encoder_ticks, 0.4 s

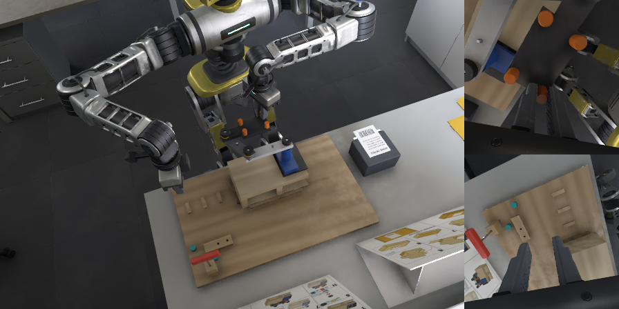R joints 121 66 -111 97 -77 96 139, 430 -366 301, 0 0 -100, -94 34 0, 28. L joints 102 7 -89 105 102 -89 17, 320 -49 264, 0 0 -100, -99 -16 0, 13. Torso joints 439. Base. Camera 914 -377 1109, -51 18 -84, 48 87 -10
3423,2803,783,3152,1167,3140,3628,28,3203,2129,1034,3246,3205,1035,2244,13,439,0,0,2048

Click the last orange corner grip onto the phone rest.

3422,2801,783,3148,1168,3140,3626,28,3186,2129,1019,3250,3184,1048,2246,0,438,0,0,2048
